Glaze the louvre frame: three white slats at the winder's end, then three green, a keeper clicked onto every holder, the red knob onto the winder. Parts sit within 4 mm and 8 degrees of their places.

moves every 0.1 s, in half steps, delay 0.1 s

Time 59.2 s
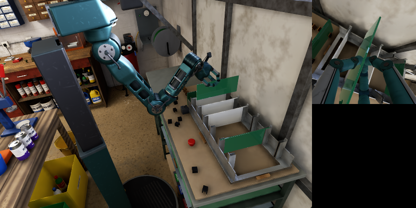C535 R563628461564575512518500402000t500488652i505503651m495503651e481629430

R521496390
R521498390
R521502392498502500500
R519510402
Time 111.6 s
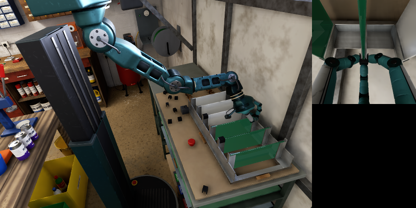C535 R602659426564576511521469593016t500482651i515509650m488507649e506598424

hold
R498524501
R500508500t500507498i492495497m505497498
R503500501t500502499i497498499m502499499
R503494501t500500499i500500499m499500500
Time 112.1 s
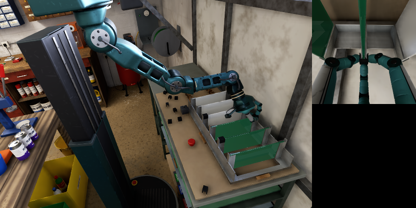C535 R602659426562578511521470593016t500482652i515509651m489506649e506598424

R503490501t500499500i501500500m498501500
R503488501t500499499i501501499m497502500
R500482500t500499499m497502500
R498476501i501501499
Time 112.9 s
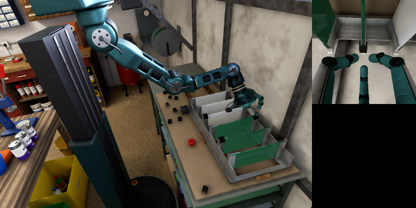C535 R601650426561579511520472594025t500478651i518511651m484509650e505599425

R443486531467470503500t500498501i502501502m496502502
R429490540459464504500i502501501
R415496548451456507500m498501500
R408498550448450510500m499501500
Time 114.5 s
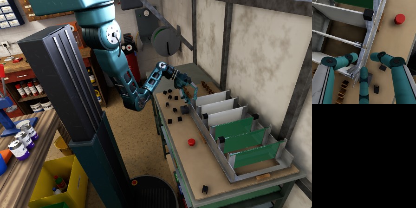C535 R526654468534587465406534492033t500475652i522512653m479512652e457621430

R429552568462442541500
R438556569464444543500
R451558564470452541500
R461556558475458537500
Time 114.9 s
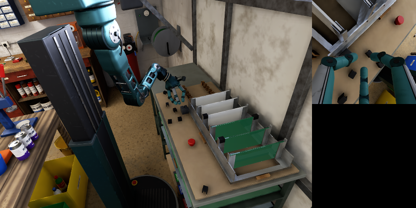C535 R513663480527585454412502453033t500475652i522512653m479512652e457619437

R472550546481468530500
R481542535487476524500
R488532521493484515500
R493524511496492508500
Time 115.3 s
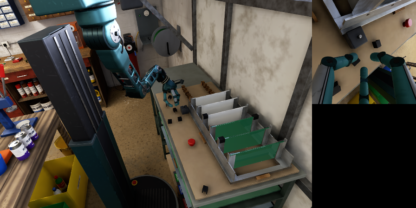C535 R506674490521582446429475434033t500475652i522512653m479512652e459615448

R497512503
R500504500503500501500
hold
hold
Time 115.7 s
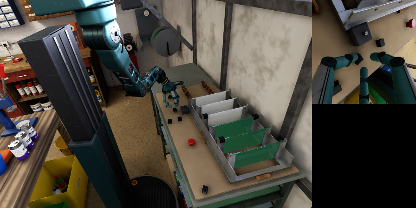C535 R505677492520582446433471432033t500475652i522512653m479512652e460614449

R500506500500500500500
R500514500
R500520500
R500522500
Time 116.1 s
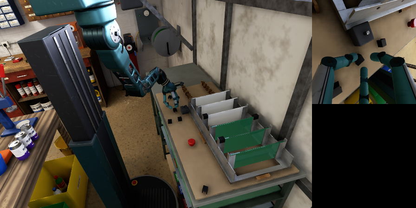C535 R505679491520582446433471432033t500475652i522512653m479512652e460614450

R501520502
R500516500t500503500i497498500m502499500
R500510500t500508500i492496500m507496500
R500506500t500502499i497499499m502499499
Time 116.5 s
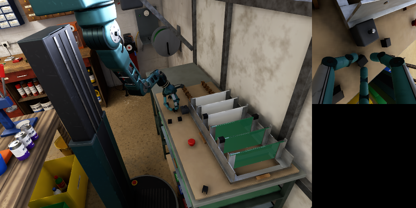C535 R505683492520582446433471432030t500477652i520512653m480512652e460613451

Rt500505498i493496497m507496497
Rt500500501i496498500m500500501
Rt500502499i497498499m502499499
Rt500506498i494497497m507496497
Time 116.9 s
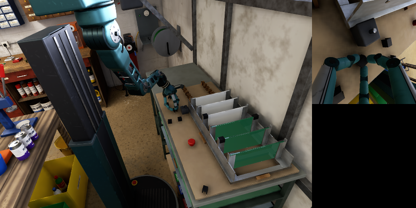C535 R505683492520582446433472432020t500480652i514508651m483510652e460613451

Rt500510495i490494493m513492493
Ri491495495
Rt500510496m512493494
R500490500i497498499
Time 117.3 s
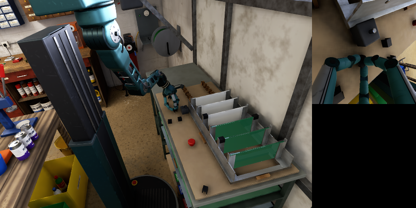C535 R505683492520582446433471432013t500482651i507504647m484509651e460613451

R501480497
R502464489502506499500i500500501m512492494
R505450477506514500500
R509442461512526498500
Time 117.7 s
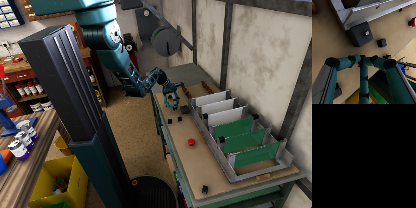C535 R506678490518583447431473433012t500482652i506503647m484509651e460614449

R518440443516536498500m512492493
R527442429516544498500m512491493
R539444420515550499500m512491493
R547448417513552500500m512491493
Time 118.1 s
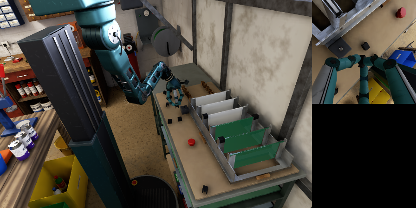C535 R510665478506589454414481452012t500482652i506503648m485509651e460618439

R551454416511554502500m512491493
R552460415508556504500m512491493
R554462415506556504500m512490493
R554464415502556506500m511490493
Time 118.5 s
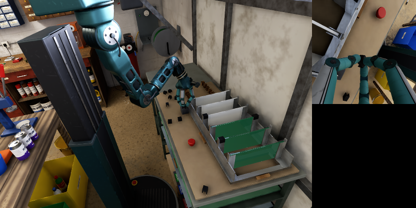C535 R520656460487592464402481488012t500482652i506504648m485509651e465619434

R554468415499556509500t499510495m511490493
R556472414497556510500t499510495m511490493
R557476411495556510500t499510495m511489493
R559482411491556512500t499510495i500501500m511490493
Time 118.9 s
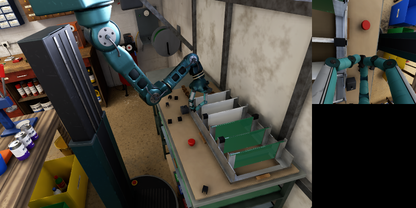C535 R531649442467591474407475529012t500482652i506504648m485509651e477615432

R560490413488556515500t499510495m511490493
R556498418486550515500t499510495m511489493
R550506427488544513500t499510496i501501501m511489493
R542512440489534510500t499510496m511489493
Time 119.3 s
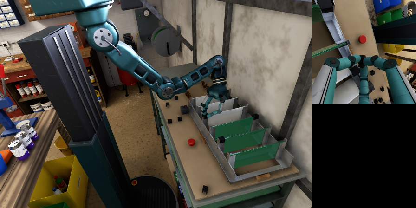C535 R543648424449584483429469564012t500482651i506504648m485509651e495607428

R531514455491526510500t499510495i501501501m511489493
R518514472494516506500t499510495m511489493
R508514487494508502500t499510495m511489493
R502510495t499510495m510489493
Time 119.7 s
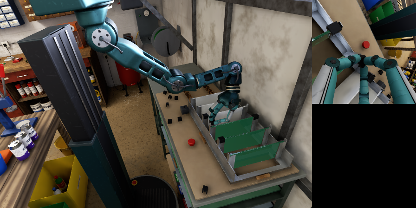C535 R548651415441580489444469577013t500482652i507504649m485509651e507598424

Rt499510495m510489493
R500500500t499510495m510489493
Rt499510495m510489493
Rt499510495m510489493
R500506500503500501500t499510495i500501500m510489493
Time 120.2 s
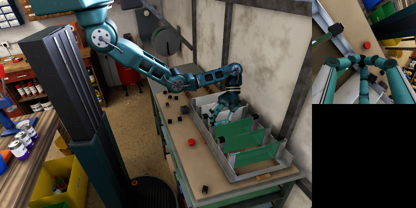C535 R548651415441580488444470577013t500482651i508504649m485509651e507597424

R499514503t499510495i500501500m510489493
R500518500503500501500t499510495i500501500m510489493
R500518500t499510495m510489493
R500520500t499510495m510489493
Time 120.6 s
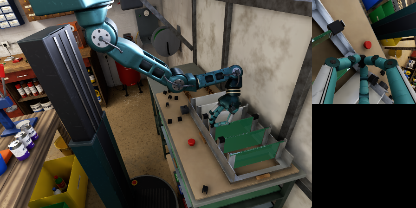C535 R548654415440580489444468577013t500482651i508505649m485509651e508597424

R501520502t499510495i500501500m510489493
R501518502t499510495m510489493
R501518502t499510495m510489493
R503516501t499510496i500501501m510489493
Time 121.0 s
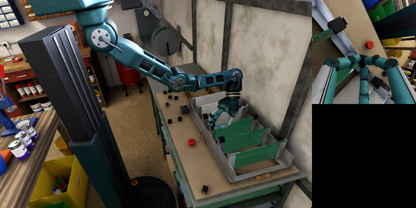C535 R548658415440579489444468577014t500482651i509505649m485509651e509596424

R503520501t499510496i499500501m510489493
R503524501t499510495i499500501m510489493
R503526503t500509496i493496497m512493494
R503528503
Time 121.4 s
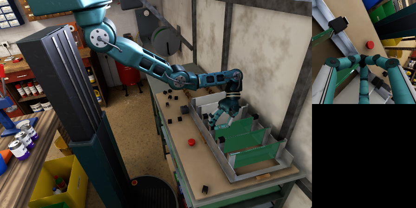C535 R549658415440579489444469577015t500482651i510506648m485509651e511593425

R503530503
hold
hold
R503518501
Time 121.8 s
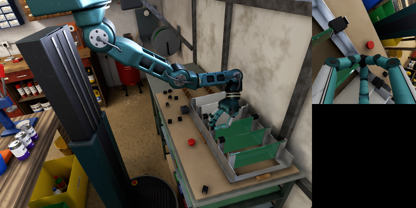C535 R549658415440579488444469577015t500483651i510506647m485509651e512592425

R501508502t500507497i494497499m509495496
R498502501t500502499i498499500m503498499
R498496501t500499500i501501500m500500499
R498494501t500499500i502501500m499500500
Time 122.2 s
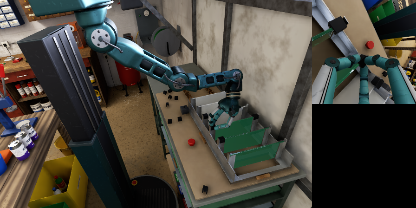C535 R549658415440579489444468577015t500481652i509505648m484509652e509595424

R498492501t500499500i504502500m499501500
R498484501t500499499i504502500m498501499
R498476501t500499499i502501500
R499468503501500497500t500499499m499501500
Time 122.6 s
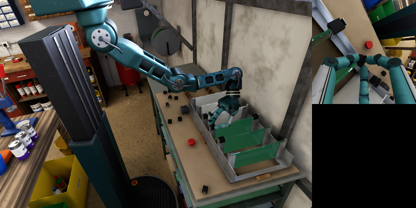C535 R548655415441580489444469577021t500479652i513507648m482510651e508596424

R496462506502498495500t500498501i503502502m498501501
R483470517505492490500t500498501i506503503m498501501
R466482529508488482500t500498501i506504504m498501501
R447498542511482473500i505503503m498501501
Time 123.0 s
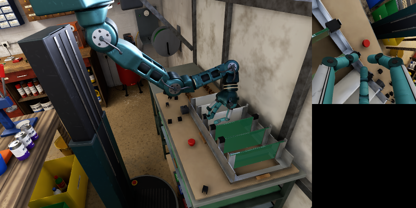C535 R546649418446584489439470574027t500477652i516510650m480511652e504601424

R436512553513476466500
R426524561515472459500t500499500i502501500
R419530565514468457500i502501500
R419534565512466455500
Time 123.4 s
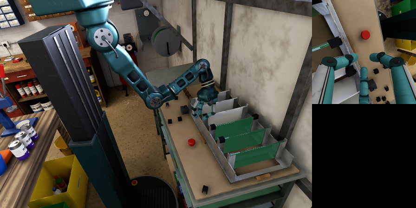C535 R533652429473596491420483558031t500476652i520512652m479512652e480615425

R422538566509466454500
R422540566507466453500
R419542565505466454500
R421544564500468453500
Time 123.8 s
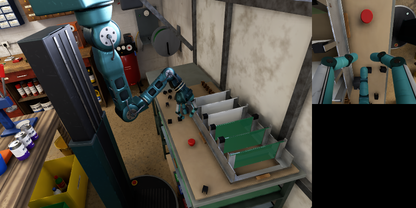C535 R517660444509599493407511535033t500475652i521512652m479512652e449623416

R423546564498468454500
R431546561495470457500
R437546556495472462500
R449542546495478468500
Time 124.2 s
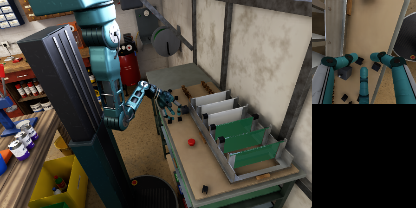C535 R502669457543590496410543513033t500475652i521512652m479512652e441621399

R460536536495484474500
R477528523496492484500
R487522511497496492500
R495512504
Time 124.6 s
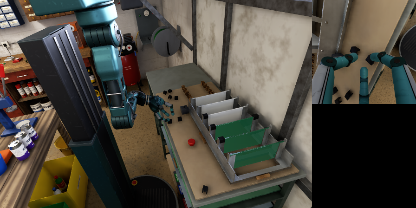C535 R495676463557582499418557502033t500475652i521512652m479512652e447622400

hold
R502502499
hold
hold
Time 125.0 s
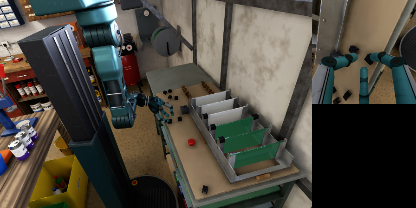C535 R495677464558582499418558502033t500475652i521512652m479512652e447622401

R500506500
R500514500
R501520502500498500500
R501522502
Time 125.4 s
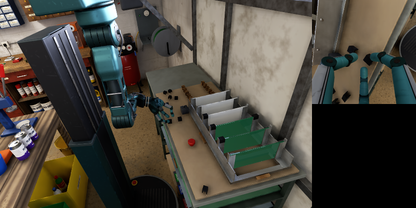C535 R495678464558582499418558502033t500475652i521512652m479512652e447622402

R500520500
R500516500t500502500i498499500m502499500
R500512500t500508500i494496500m507496500
R500506500t500503500i498499500m502499500
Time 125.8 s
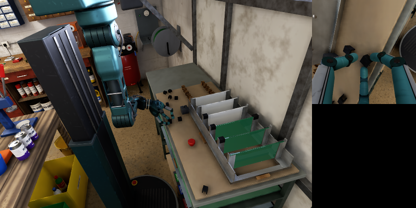C535 R495683464558582499418558501030t500477652i521512652m480512652e447622403

Rt500504499i495497498m506497498
Rt500507497i490494496m510494495
Rt500510496i486492494m514492493
hold
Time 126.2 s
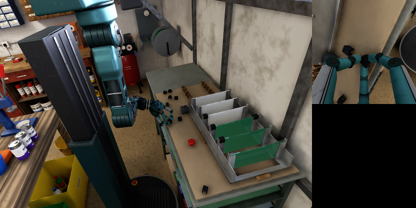C535 R495683464558582499418558501018t500485650i516509651m485509651e447622403

Ri488493494
hold
hold
R500492500
R502480499
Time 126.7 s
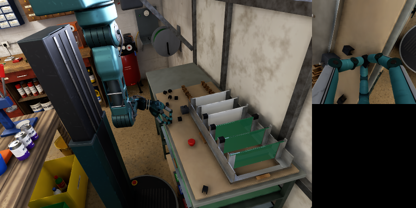C535 R495683464558582499418558501014t500490648i516509652m485509651e447622403

R510460503
R520444508500498500500
R538434516500494500500
R555428523501490497500
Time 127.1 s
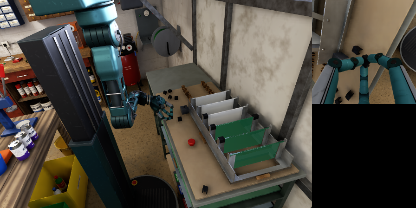C535 R498674465557582500418557500014t500490648i516509652m485509651e446622401

R565428528501490497500
R568430529501488497500
R570432530501488497500
R573434531501488496500
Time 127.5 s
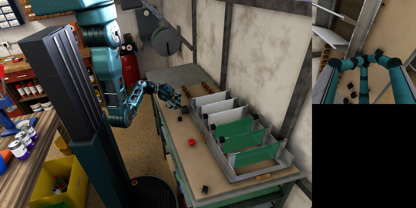C535 R512659471558582505419558494014t500490648i516509652m485509651e444622403

R573444531501488496500
R572456529501488496500
R565480528499490498500
R555504523499492498500
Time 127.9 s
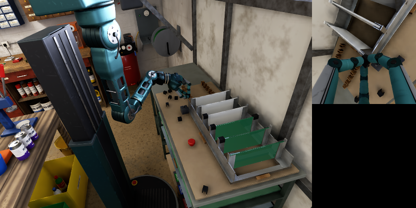C535 R527648478559580510421560487014t500490648i516509652m485509651e446623412

R534518513
R515520505
R503512501
hold
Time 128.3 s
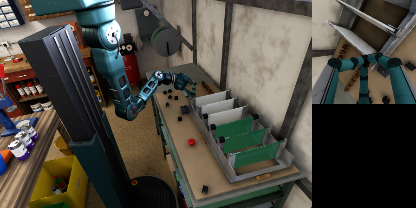C535 R534651480559580511421560485014t500490648i516509652m485509651e449623417

hold
R500508500
R501516502
R501520502
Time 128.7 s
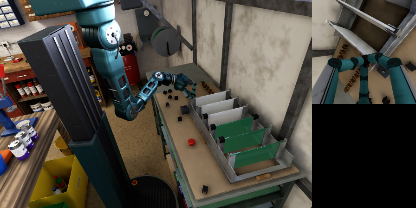C535 R534652480559580511421560485014t500490648i516509652m485509651e449623417

R500520500
R500520500
R500520500
R500520500
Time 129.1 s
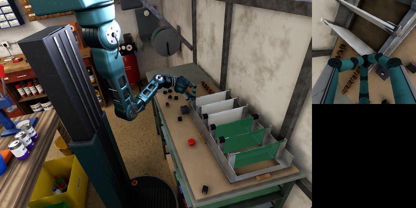C535 R534657480559580511421560485014t500490648i516509652m485509651e449623417

R497520499
R496520499498500501500
R496526499
R496530499
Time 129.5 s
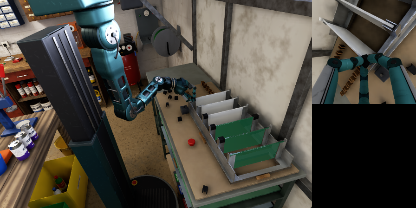C535 R534658480560579511422561485014t500490648i516509651m485509651e449623417

R496534499
R496536499
R496538499
hold
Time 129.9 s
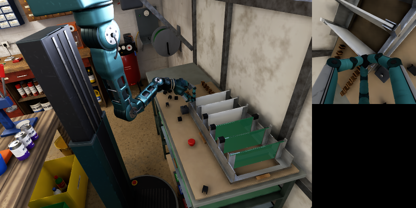C535 R533659480561578512423563485014t500489648i515509651m485509651e449623417

hold
R500524500
R502510499t500501500i491495496m509495496
R503502501i497498499m503498499
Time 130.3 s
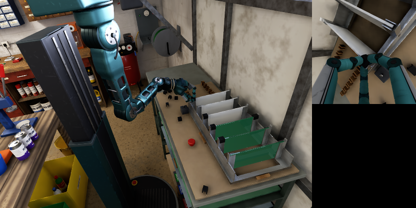C535 R533659480561579512423562485014t500489648i516509651m485509651e449623417

R503498501t500499500i501500500m499500500
R502494499t500498501
R500492500t500497500i501500499m498501499
R500486500t500496500i501501499m498501499
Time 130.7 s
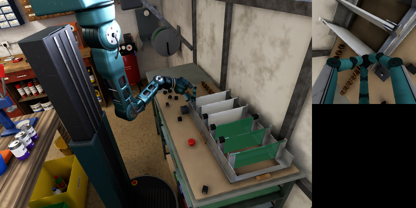C535 R534658480559580511422560484018t500488648i518510652m484509652e449623417

R500476500
R498464501502502499500i501501500m499501500
R496456506505504502500t500497502m498501501
R488458519513508506500t500494503i502501501m498501501
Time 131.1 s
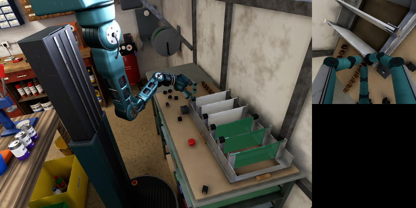C535 R533652481559580511421560486022t500484648i519511651m482511651e449623417

R477466536521514512500t500493503i502501501m498501501
R466474553529522517500t500494502m498501501
R457478564537528521500
R452482573541534526500t500498501
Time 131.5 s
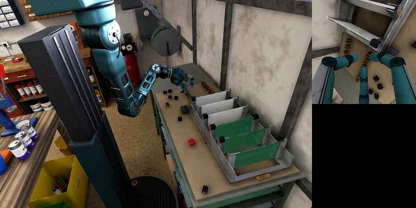C535 R528645489553583519415553506030t500477652i521512652m480512652e451622422

R449484576542536529500
R447484577541536532500
R449486576539536533500
R449486576538536535500
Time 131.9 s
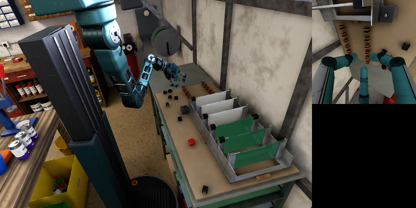C535 R516641506542585532413527542032t500475652i521512652m479512652e455620434

R448486574536534536500
R451486571534532537500
R455488565529530534500
R464490553523526530500
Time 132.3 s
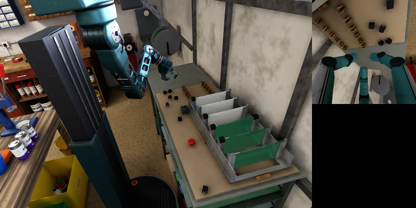C535 R506639520531584544423496563032t500475652i521512652m479512652e457615447

R471492542517520524500
R480494528512512517500
R489496517508508510500
R496498506
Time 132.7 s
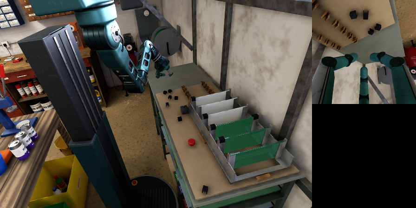C535 R499637530524582552437473572032t500475652i521512652m479512652e458612455

R499498503
hold
hold
R500502500
R500508500e499508498
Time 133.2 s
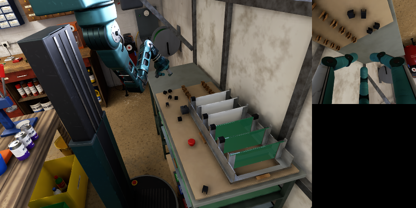C535 R499637531524582552438471573032t500475652i521512652m479512652e458611455

R500520500e500522500
R499534498e500536500
R502546499e499544498
R502556499e501546496
